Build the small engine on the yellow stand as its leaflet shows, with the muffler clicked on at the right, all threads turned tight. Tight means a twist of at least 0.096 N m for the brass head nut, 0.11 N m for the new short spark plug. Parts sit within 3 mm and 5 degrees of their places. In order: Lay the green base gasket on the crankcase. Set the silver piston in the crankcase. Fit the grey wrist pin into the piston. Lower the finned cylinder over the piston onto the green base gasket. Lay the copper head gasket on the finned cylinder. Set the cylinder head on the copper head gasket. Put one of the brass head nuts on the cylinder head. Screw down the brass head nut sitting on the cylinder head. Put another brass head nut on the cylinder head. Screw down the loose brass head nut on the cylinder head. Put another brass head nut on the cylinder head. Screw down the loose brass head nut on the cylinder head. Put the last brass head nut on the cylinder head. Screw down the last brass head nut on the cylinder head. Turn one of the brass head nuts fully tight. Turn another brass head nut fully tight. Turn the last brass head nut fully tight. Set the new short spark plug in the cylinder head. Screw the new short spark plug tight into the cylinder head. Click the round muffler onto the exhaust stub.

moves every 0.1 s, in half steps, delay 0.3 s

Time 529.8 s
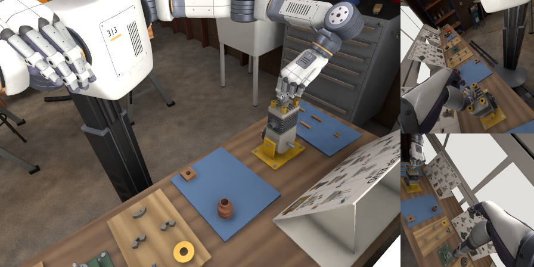C541 R440543341500600500591500458096t515488623i521606624m504606625r487607622l472604602e346533334 L551609405491598517588500548006t517468624i516440625m507455563r490457556l478459551e530564469

Lt499491497i501509497
L502500498502496500500t500497499i500503499
L502498498504484502500t501501500i500499500
L502496500502448500500t501503500i500497500e518496565
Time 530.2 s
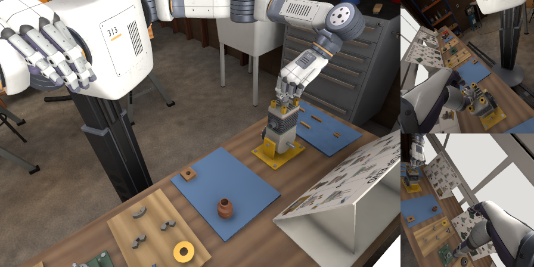C541 R440543342500600500591500458096t515488623i521606624m504606625r487607622l472604602e346533334 L550609405491598517588500548006t516468624i516439625m507455563r490457556l478459551e530564469

L504494502500412500500t500504500i500496500
L504492508500394500500
L502494508498390500500e508492638
L500496506498390500500m500501503r500501502l500501501
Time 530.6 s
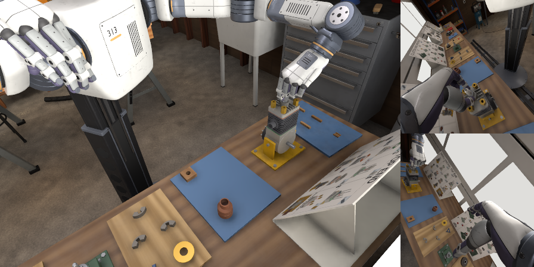C541 R440543341500600500591500458096t515488623i521606624m504606625r487607622l472604602e346533334 L551608405487598516574499567010t517471624i516437625m507455563r490457556l478459551e533564481

L498496502498396500500t499501500i500499500m500502507r500503504l500501503e491466604
L498498502498406500500m500502507r500502506l501503504e488450578
L498500502498418500500i500499500m500500504r500501504l501501505
L498500504498422500500m500500502
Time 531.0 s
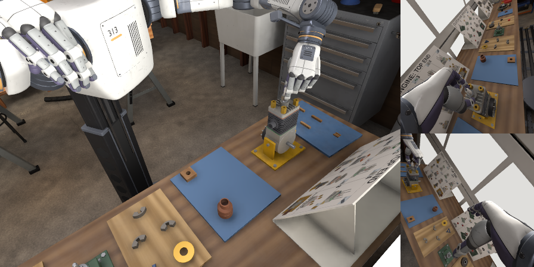C541 R440543342500600500591500458096t515488623i521606624m504606625r487607622l472604602e346533334 L551607406480598501498499600013t516473624i515434625m507456566r490459558l478460552e533560505

L498500502498424500500m500500502r500500502l500499503
L498500502500426502500m500501503r500500502l500500502e498482502
L498500500500426502500m499500502r500500502
L500500500500418500500m499500502r500500502l501500501
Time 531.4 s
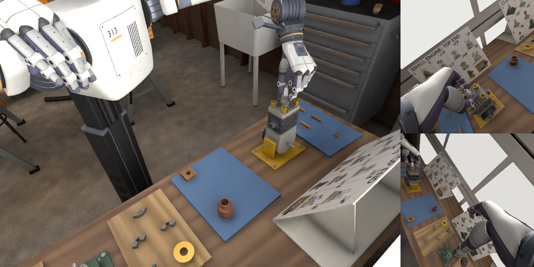C541 R440543342500600500591500458096t515488623i521606624m504606625r487607622l472604602e346533334 L551607406483598490450500587014t516474624i515433625m507457570r490460562l479461557e531550513

L500500500500412498500m500499502r500500502
L498500500500404500500e506482432
L496500500500396500500m500499501
L496502498502390500500
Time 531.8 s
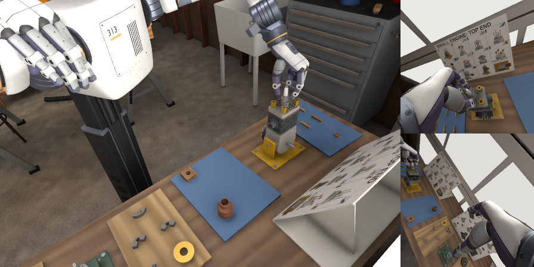C541 R440543342500600500591500458096t515488623i521606624m504606625r487607622l472604602e346533334 L551607406491598481409500541014t515474624i516433625m506457573r490460565l479461559e532548508

L496506498502388500500e499500384
L496508498502420500500
L498504500502460500500
L500502502502490500500
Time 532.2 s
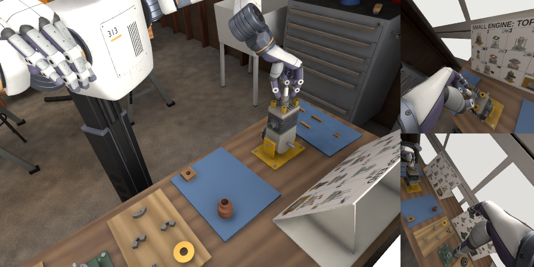C541 R440543342500600500591500458096t515488623i521606624m504606625r487607622l472604602e346533334 L550607406504598479402500478014t515474624i515433625m506457574r490460566l479461559e532547489

L500500504
Lt500498500i500501500
L500502500t500495500i500504500
L500504498500502500500
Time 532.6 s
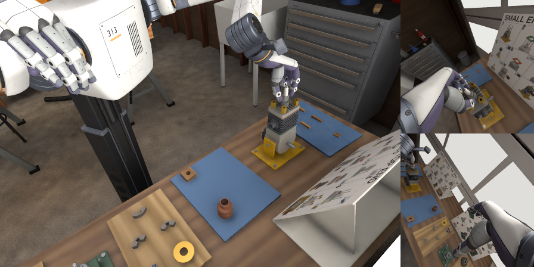C541 R440543341500600500591500458096t515488623i521606624m504606625r487607622l472604602e346533334 L550608406510598482412500452014t515474624i516433625m506457574r490460566l479461559e532547484

Lt500496500i500504500
L500502502500504500500t499496500i500504500
L500500502500506502500t499496500i499500500
L500500500500508502500t500499499i500502499
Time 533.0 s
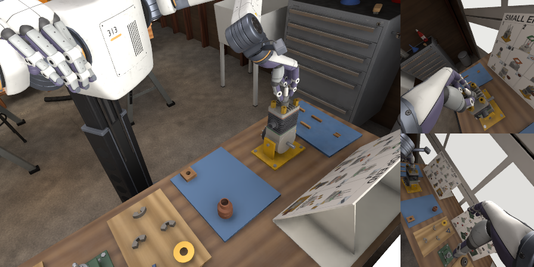C541 R440543341500600500591500458096t515488623i521606624m504606625r487607622l472604602e346533334 L550609406510598482412501453008t516469624i516436625m506457574r490460566l479461559e532547484

L502500500500536500500t500493498i501507498m500500498r500500499l500500499
L504500502500576500500t501488496i502513496m500500497r500500497l500500497e504498580
L504500502500602500500t500487496i502514496m500500497
L504500502498608500500t501487496m500500497r500500497l501500497e495504600
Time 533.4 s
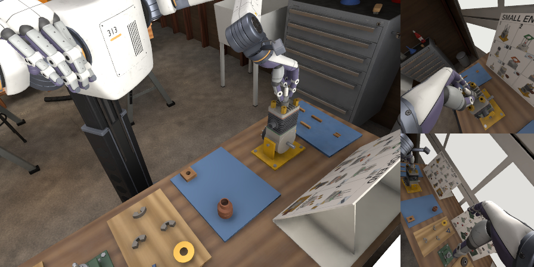C541 R440543341500600500591500458096t515488623i521606624m504606625r487607622l472604602e346533334 L550609406507598481407500463006t516468624i515437625m506456574r490460566l479461559e532547487

L504500500498604500500m500500497r500500497
L504500500498594500500m500500497l501499498e490504566
L504500498500586502500t500487496i502513496m500500497r500500497l500500498
L504500498500580500500e495502526
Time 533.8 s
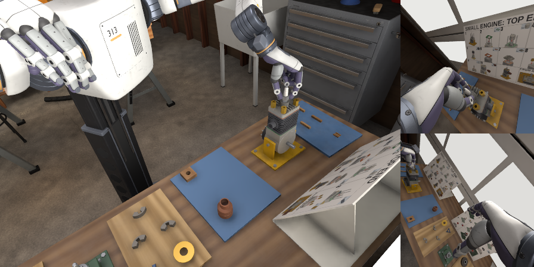C541 R440543342500600500591500458096t515488623i521606624m504606625r487607622l472604602e346533334 L550609406493598481406500535005t516467624i515438625m506456570r490460562l479461555e532548506

L504500498498576500500m500500497r500499497l500500498
L504498498498574500500
L504500498500574502500m500500497r500499498l500499498e506534488
L502500496500574502500
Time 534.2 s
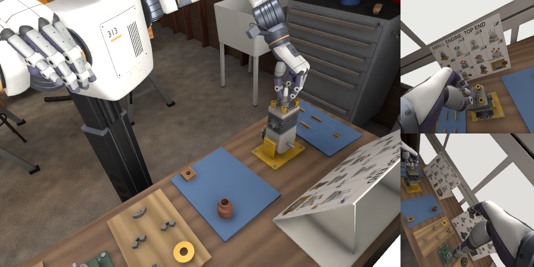C541 R440543341500600500591500458096t515488623i521606624m504606625r487607622l472604602e346533334 L550609406484598488440500580005t516467624i515438625m506456567r490460559l479460553e531549512

L502500496500580500500
L502500496500590500500m500499499r499499499l500499499
L500500494500602502500e511534404
L500500494500606502500
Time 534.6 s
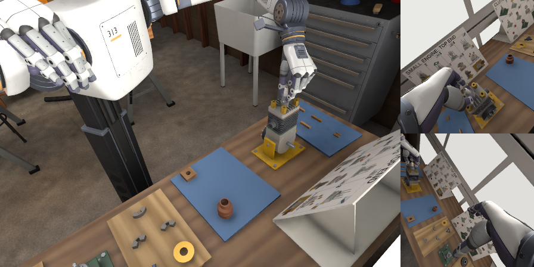C541 R440543341500600500591500458096t515488623i521606624m504606625r487607622l472604602e346533334 L551609406480598498489500599005t516468624i515439625m507456564r490459557l478459551e533557508

L498500494500610502500t499487496r500498499
L498500496502610502500
L496500496502596502500e474492363
L496498496502558502500
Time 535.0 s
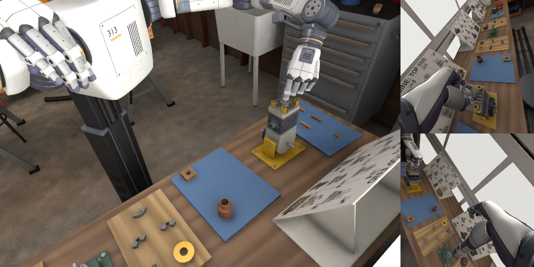C541 R440543342500600500591500458096t515488623i521606624m504606625r487607622l472604602e346533334 L551609406484598512559500581006t517467624i515438625m507455563r490458556l478458551e533563486

L498498498
hold
hold
L500498498502496500500t499491497i502509497
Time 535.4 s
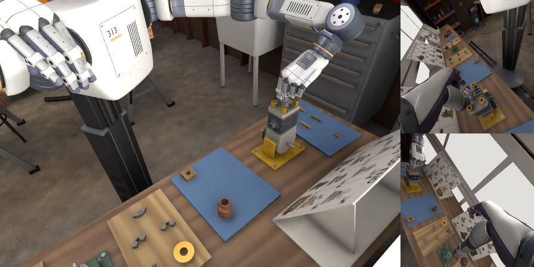C541 R440543341500600500591500458096t515488623i521606624m504606625r487607622l472604602e346533334 L551609405490598518588500548006t517468624i515439625m507455563r490457555l478458550e530562468

L500496498502486500500t500498499i500502499
L502494500500452498500t501502500i500498500
L504492502500416498500t500503500i499496500e525498617
L504492506500394500500t500503500i499495500e520494641
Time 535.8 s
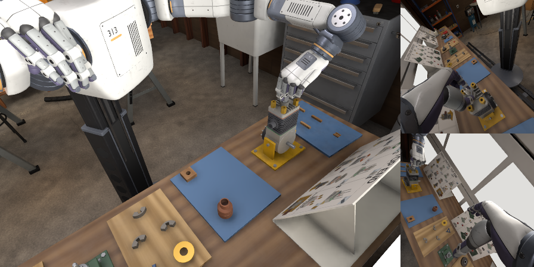C541 R440543341500600500591500458096t515488623i521606624m504606625r487607622l472604602e346533334 L551609405489598518586500551007t516468624i516438625m507455563r490457555l478458550e530562469

L500494508498390502500i500497500e510490636
L498496506498392500500t500502500m500501503r500502502l500501502e499478624
L498498502498396500500t499501500m500501507r500501504l500501503
L498500502498406500500t499501500m500502507r500502507l501502506e488444572
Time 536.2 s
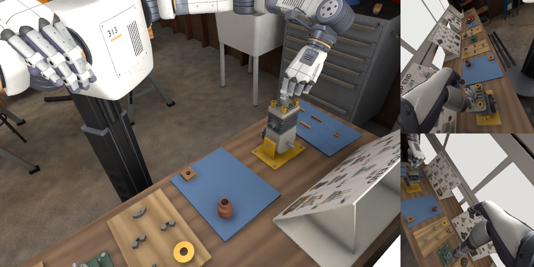C541 R440543342500600500591500458096t515488623i521606624m504606625r487607622l472604602e346533334 L551608406481598508536499593013t516472624i515434625m507455563r490457555l478458550e534561494

L498500502498418500500m500502504l500500504
L498498502498424500500m500501503r500500502l500500502
L498500502500428500500r500500502l500500502
L498500502500428502500m500500502r500500502
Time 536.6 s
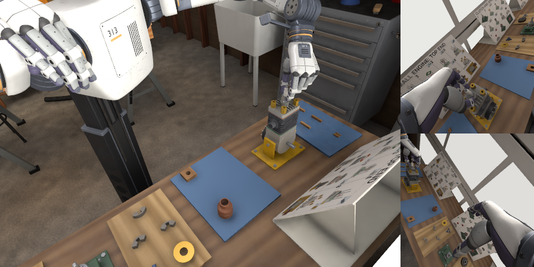C541 R440543341500600500591500458096t515488623i521606624m504606625r487607622l472604602e346533334 L551607406481598494471500596013t516473624i515433625m507457570r490459562l478460556e532551510

L498502502500430502500m500499502e498486494
L498502502500422500500r500500502l501500501e506522488
L500500500500410500500l501500501
L500498500500400500500m499499501
